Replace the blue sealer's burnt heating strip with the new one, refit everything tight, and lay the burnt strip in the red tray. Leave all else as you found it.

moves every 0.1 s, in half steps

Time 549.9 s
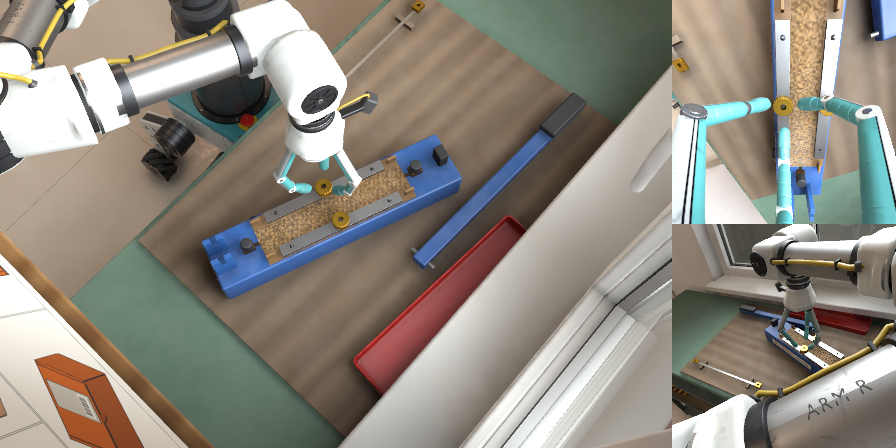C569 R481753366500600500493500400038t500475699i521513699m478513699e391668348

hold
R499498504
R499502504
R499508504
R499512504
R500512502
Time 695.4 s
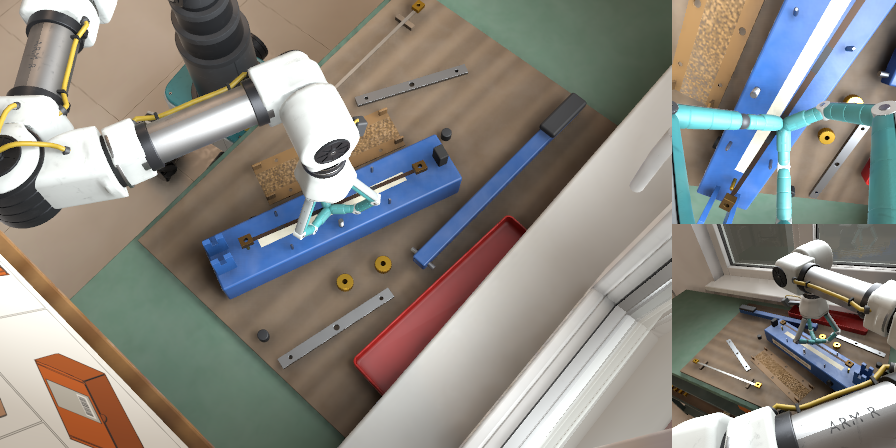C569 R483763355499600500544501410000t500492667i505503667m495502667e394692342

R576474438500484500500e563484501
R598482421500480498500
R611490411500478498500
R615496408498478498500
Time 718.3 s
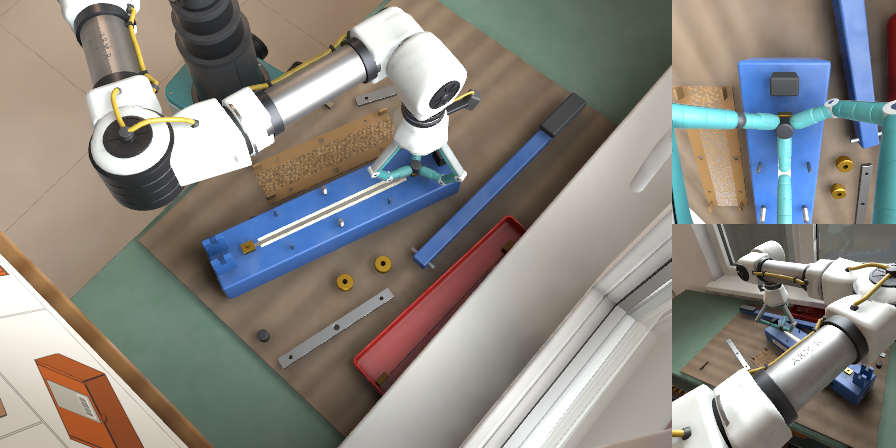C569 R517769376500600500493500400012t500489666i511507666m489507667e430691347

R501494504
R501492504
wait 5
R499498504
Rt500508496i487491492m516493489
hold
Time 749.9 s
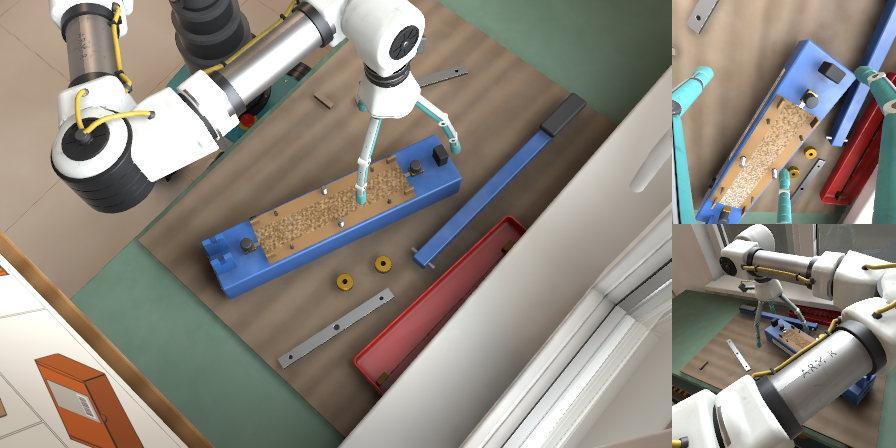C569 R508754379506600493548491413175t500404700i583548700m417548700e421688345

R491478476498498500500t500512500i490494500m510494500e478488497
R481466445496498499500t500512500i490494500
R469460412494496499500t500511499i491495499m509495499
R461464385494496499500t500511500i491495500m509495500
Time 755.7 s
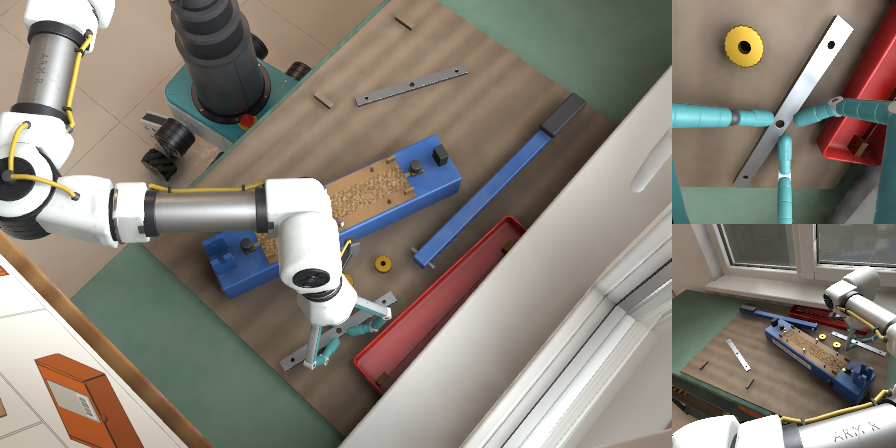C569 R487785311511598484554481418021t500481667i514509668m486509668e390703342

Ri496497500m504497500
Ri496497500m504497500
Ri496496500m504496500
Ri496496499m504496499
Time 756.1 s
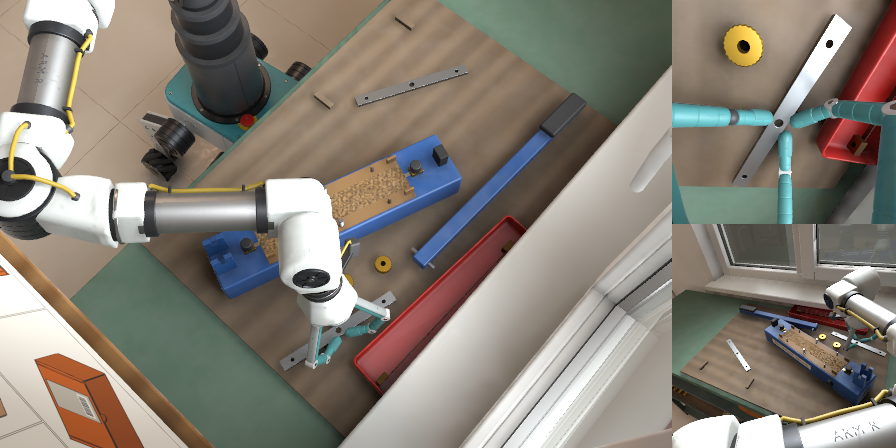C569 R487785311511598484554480418017t500480667i510507668m490507668e390703342

Ri495496499m505496499
Rt500500501
Ri496496499m504496499
Ri496496499m504496499
Ri496495499m504495499
Rt500501500i496495499m504495499
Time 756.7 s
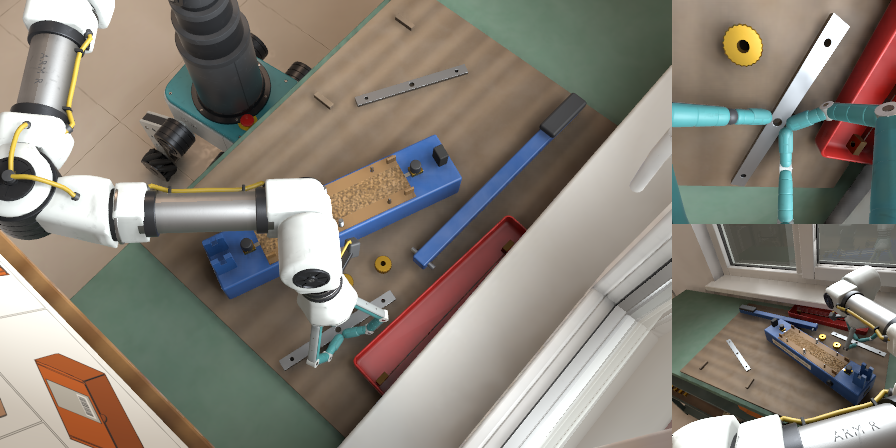C569 R487785311511598484554480418012t500479668i506506669m494506669e390703342

Rt500502499i499497498m501497498
Rt500505497i496496496m503496496
Rt500507497i494495495m506495495
hold
Rm505494496
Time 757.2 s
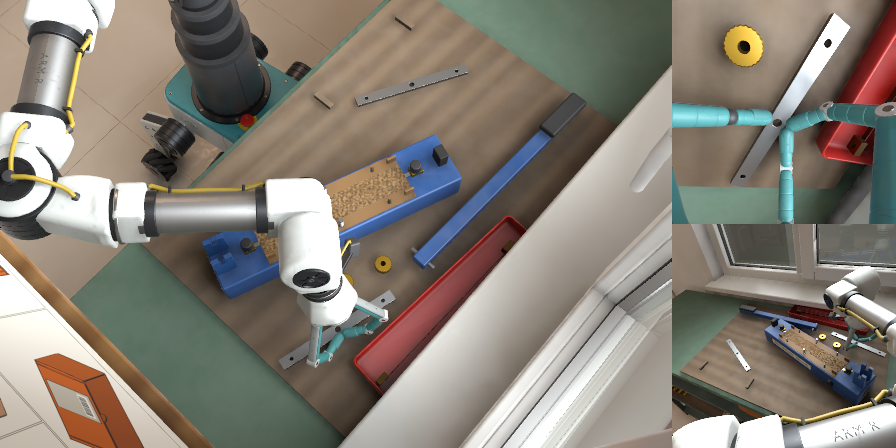C569 R487785311511598484554480418012t500480667i506506668m495506668e390703342

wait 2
R497490504
R497482504
R499472504
R499468504
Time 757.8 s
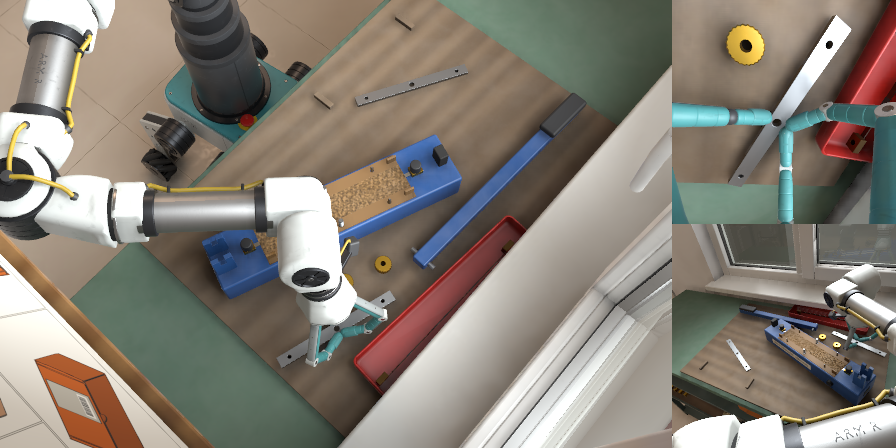C569 R487783311511598484554481418011t500479667i505506668m494506668e389703342

R501474504
hold
hold
hold
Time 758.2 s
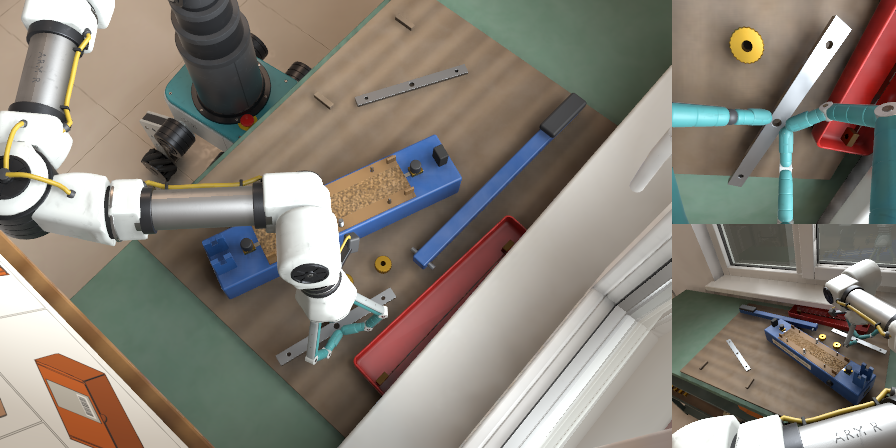C569 R487781311511598484554481418011t500479667i505506668m494506668e389702342

hold
R499478516
R501460533500502500500
R503438566500504500500e494478501
R503430595502506502500i495494496m505494497
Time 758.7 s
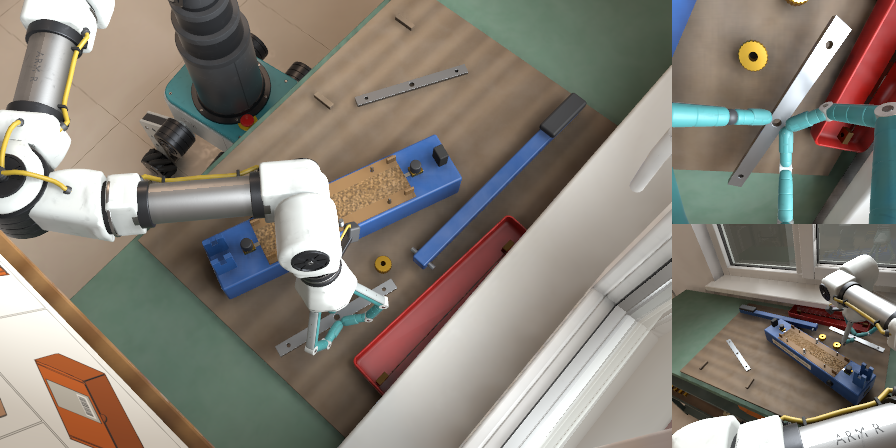C569 R487776316511598484553481417011t500479667i505506668m494506668e389701342

R506428618502508502500
R505430630502508502500
R507440632504508501500
R506452626504508501500e516478499
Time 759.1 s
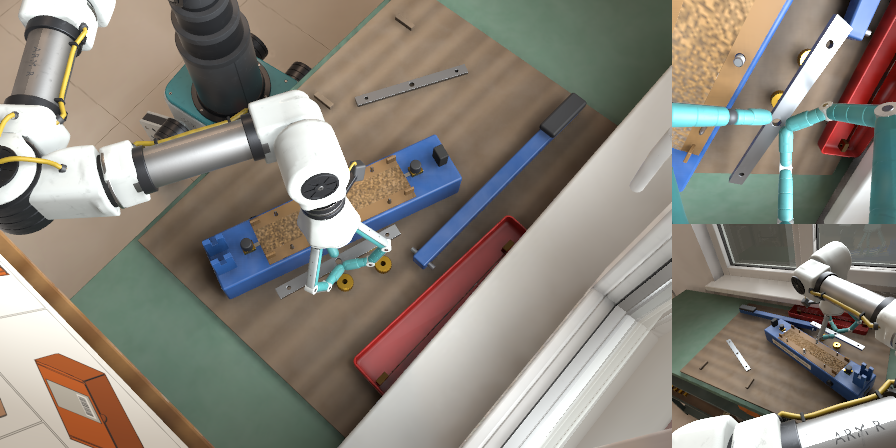C569 R488765336510598484549481415011t500479667i506506668m495505668e390697342

R503476601504508501500
R502496570
R500506539
hold
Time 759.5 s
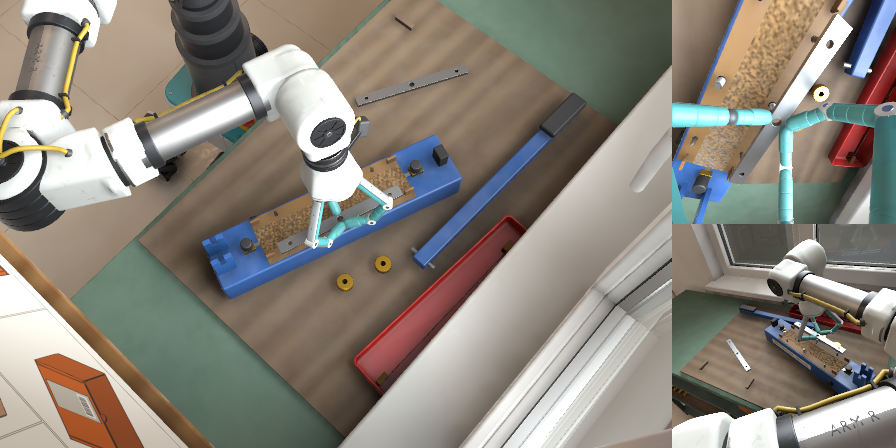C569 R489762349509598485546482413011t500479667i506506668m495505668e393695342

hold
hold
hold
R500498502498500502500
R502500502495502503500
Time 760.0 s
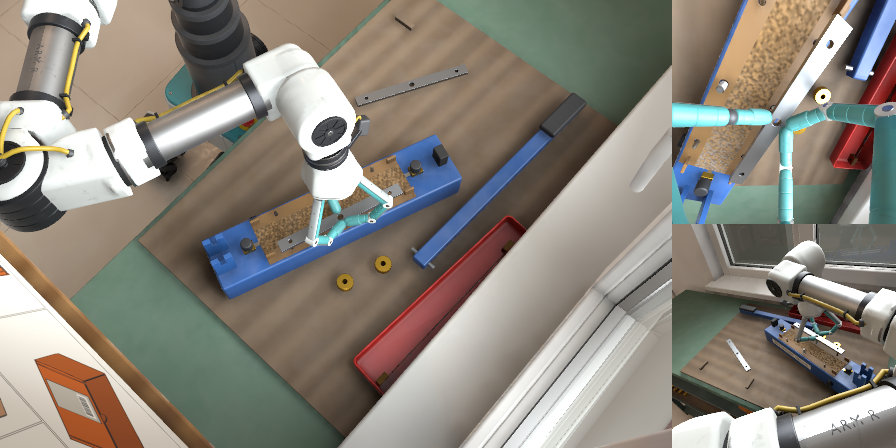C569 R489763350508598485546483413011t500479667i506506668m495505668e393695342

hold
R502498502
R500496502498500502500
hold
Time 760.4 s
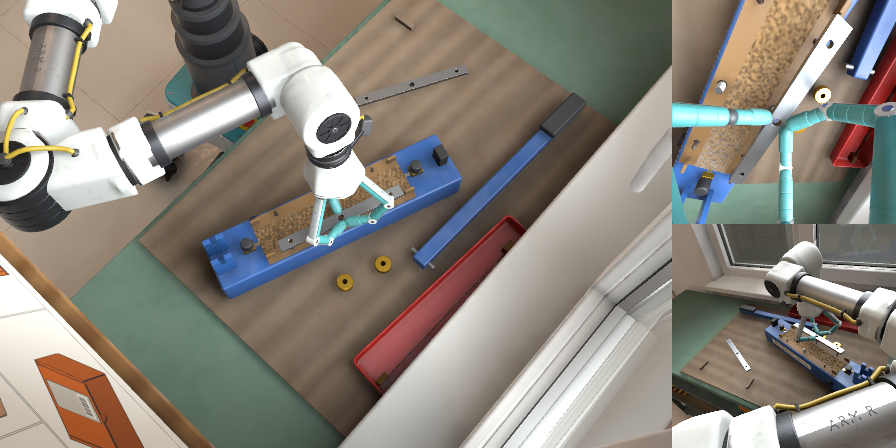C569 R489763349507598483546482413011t500479667i506506668m495505668e394695342

hold
hold
R500500502
R500504502498500500500t500507497i496493496m504494496
R499508504
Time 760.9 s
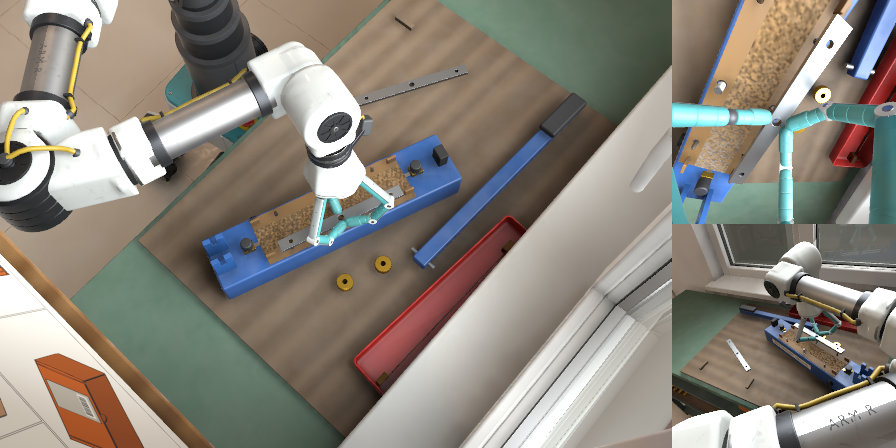C569 R489763349507598482546481413011t500479667i506505668m495505668e395695342

R499510504
R499512504
R500512502
R500512502
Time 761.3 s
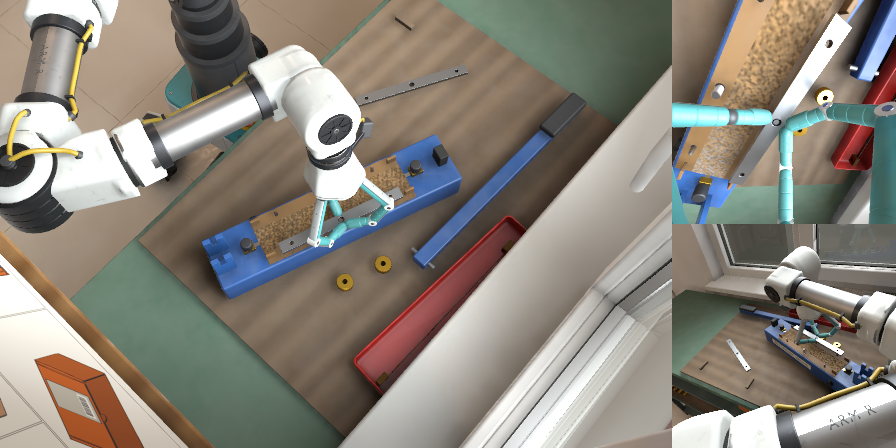C569 R489766349507598482546481413011t500479667i506505668m495505668e395696342

R500512502
R499512504
R499512504
R499508504
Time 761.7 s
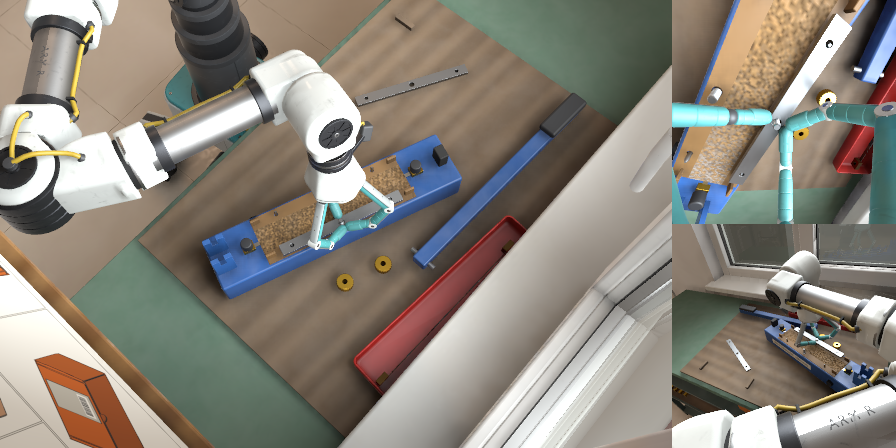C569 R489768349507598482546481413011t500479667i506505668m495505668e395697342

R500504502
hold
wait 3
Rt500503498i498497498m502497498
Rt500501500i499500500m501500500
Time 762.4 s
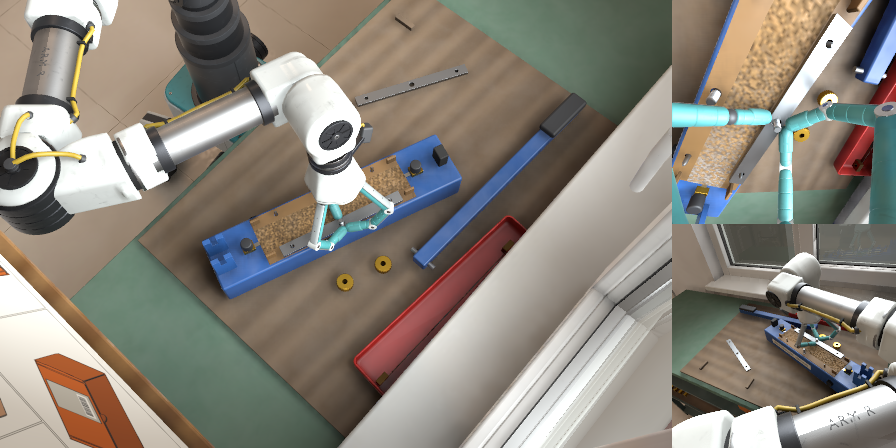C569 R489769349507598482546481413011t500479667i506505668m495505668e395697342

Rt500499500i501501500m499501500
Rt500498500i502501500m498501500
Rt500497500i503501500m497501500
Rt500497500i503501500m497501500
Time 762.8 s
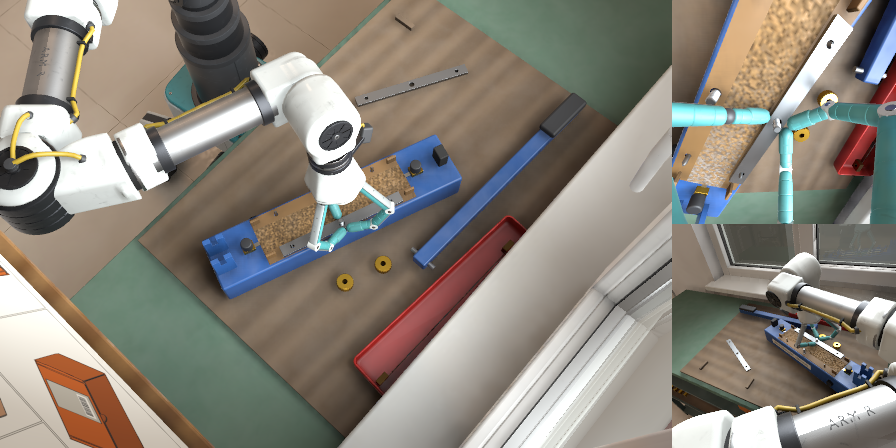C569 R489769349507598482546481413016t500477667i508507668m493506668e395697342

Rt500491502i511505500m489505500
Rt500487508i514507499m486507499
R499496504t500487510
R499484506t500488510i506502500
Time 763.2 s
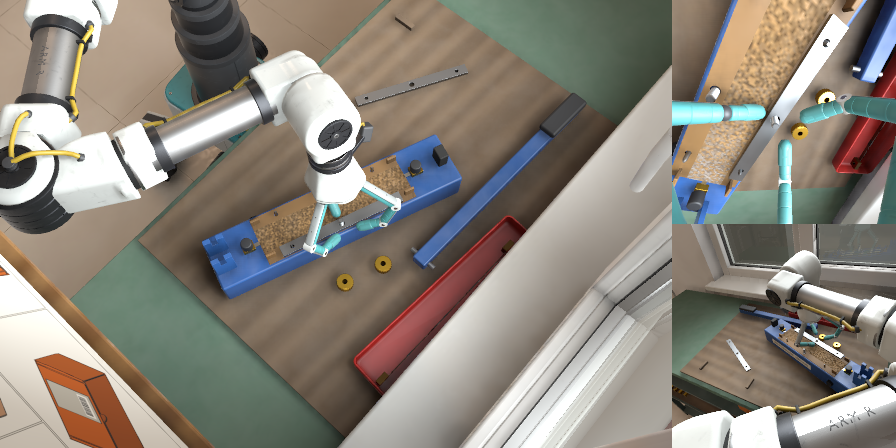C569 R489768349507598482546481413040t500471672i521513667m479513667e395697342

R500468510t500488508i502500500m498500500
R511458535498502500500t500489506
R527452567498504498500
R541464605498508498500t500505494e569478502
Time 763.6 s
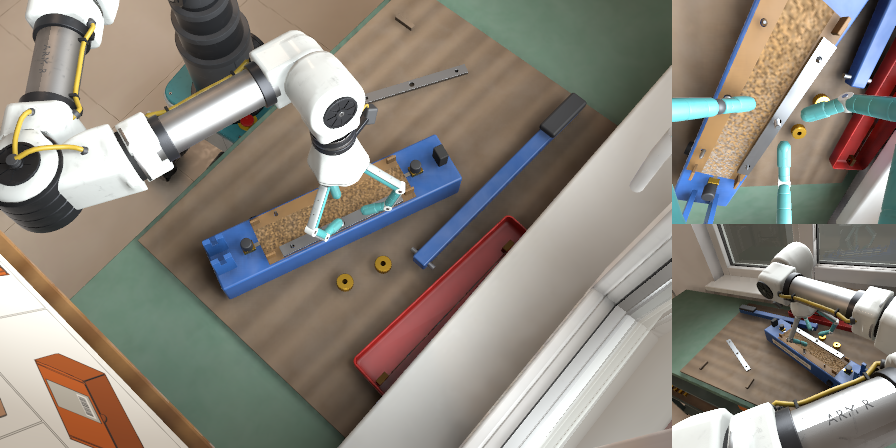C569 R492762355507598482545480413049t500459679i522513667m478513667e397695342

R554484630500508500500t500509489e597478506
R558504643500510500500t500510490e612486511
R561516648500510500500t500507495e621494517
R559524647500510498500t500505498e625502526
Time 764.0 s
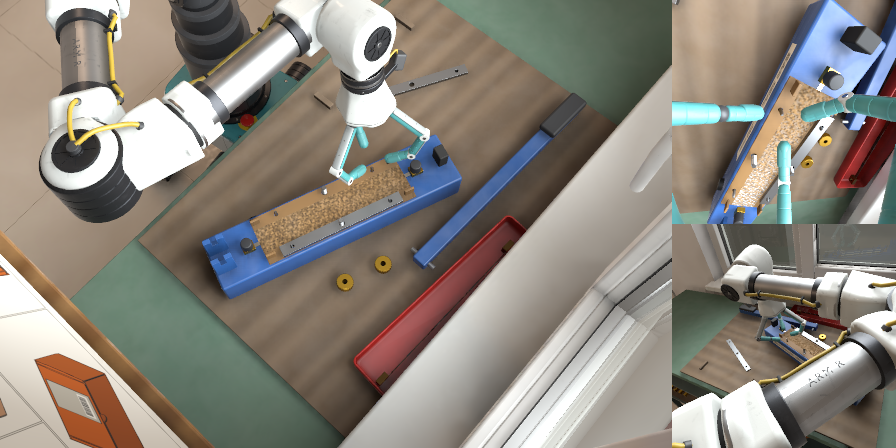C569 R501762378506598481540480410041t500471668i522513667m478513667e416692344

R559530647502510498500e630508535
R559536645502508498500t500502500e630514544
R557542645502508498500e628518551
R556546643500508498500e625524559
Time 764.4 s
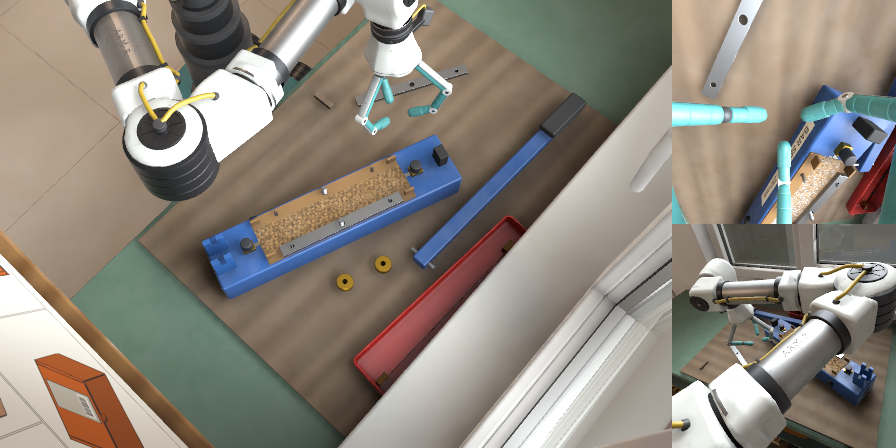C569 R511769402506598481535480408039t500474668i523513667m478513667e439693351

R553550636500508498500e617528563
R544550611502508498500e592532556
R534544583
R519530547
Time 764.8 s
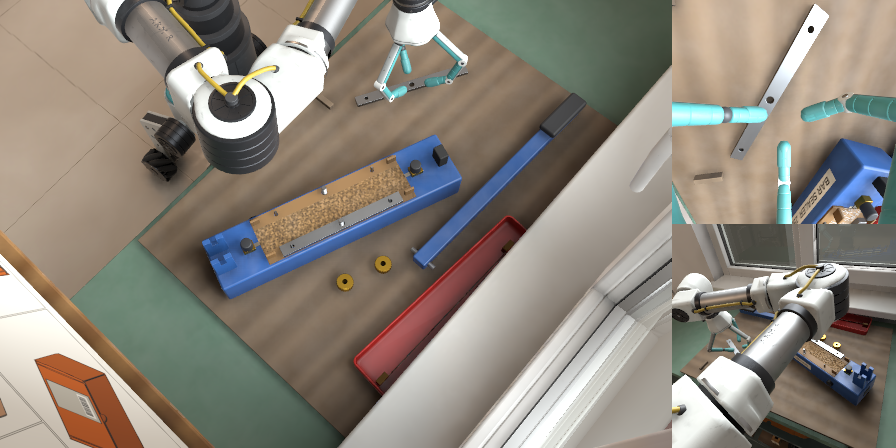C569 R518777420505598482531481407039t500474668i523513667m478513667e457697361

R507514524
R500504508500500498500
hold
hold
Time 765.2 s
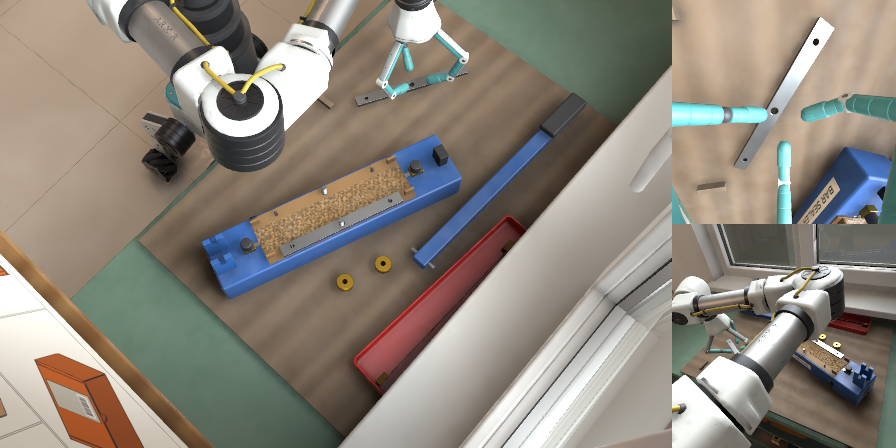C569 R519778421506598482531481407039t500474668i523513667m478513667e459699363

R500512500
R500526498
R500540498
R500540500
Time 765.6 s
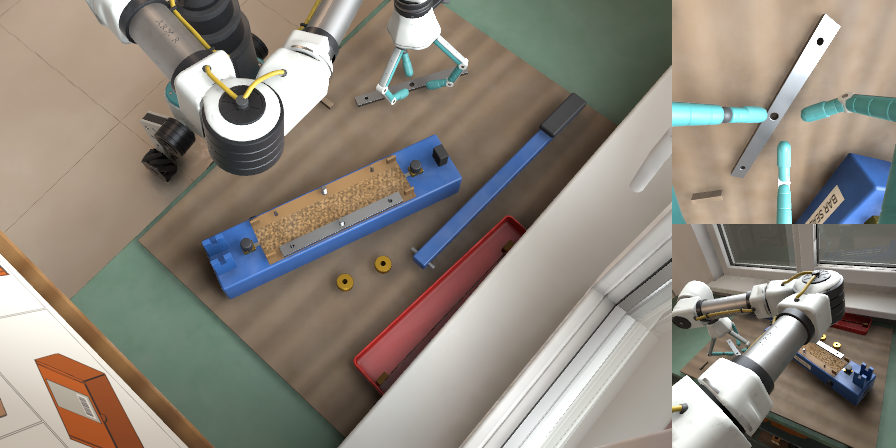C569 R519783421506598482531481407039t500474668i523513667m478513667e458701362

R500528502
hold
hold
Rt500501501i498499500m502499500
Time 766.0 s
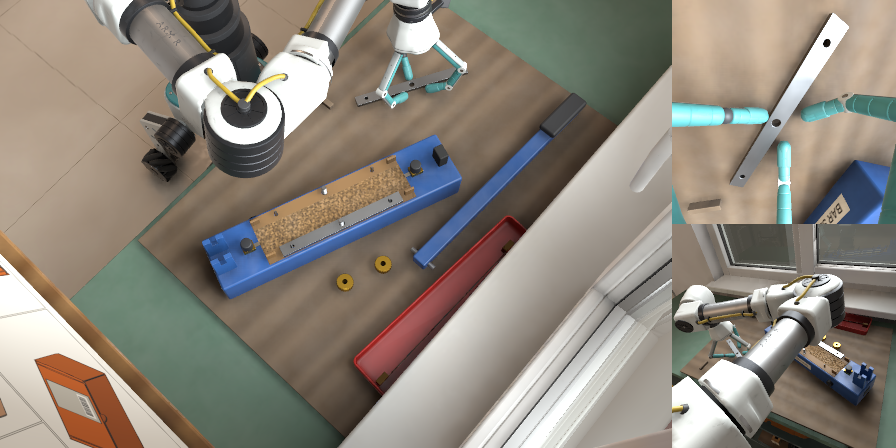C569 R519785421506598482531481407038t500476666i522513667m478513667e458703362

Rt500504501i496498500m504498500
R500504500498502500500m504498500
Rt500504501i496498500m504498500
Rt500503501i496497500m504497500
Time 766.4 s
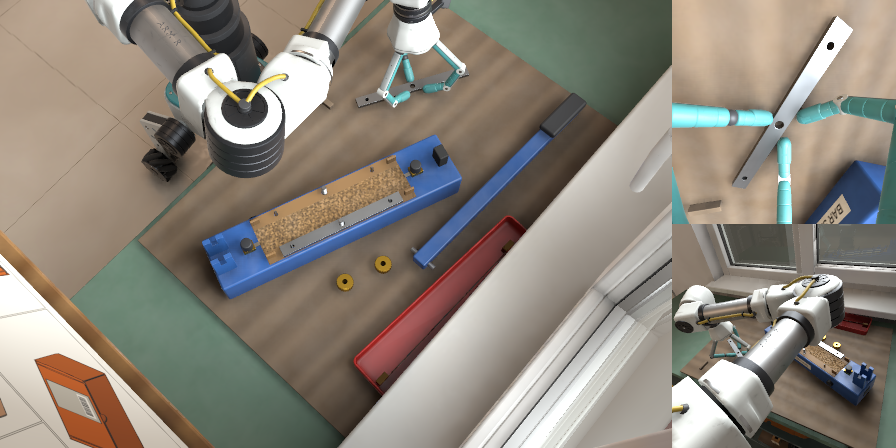C569 R519785421506598482530481407027t500481666i518511667m483510667e459703363

Rt500503501i496497500m504497500
R498500500t500498501i496497500m504497500
Rt500498501i496497500m504497500
Ri496497500m504497500
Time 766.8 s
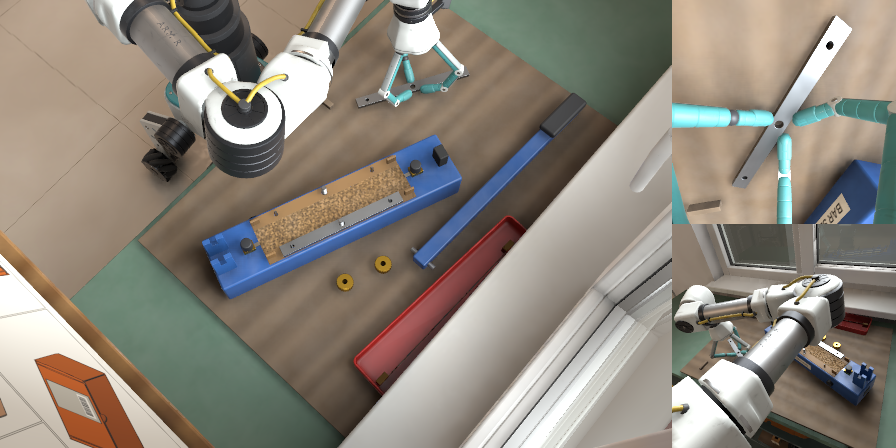C569 R519785421506598482530481407021t500481667i514508668m487508668e458703363

Ri496497500m504497500
Ri496497500m504497500
Ri496497500m504497500
Ri496497500m504496500
Ri496496500m504496500
Ri496496499m504496499
Ri495496499m505496499
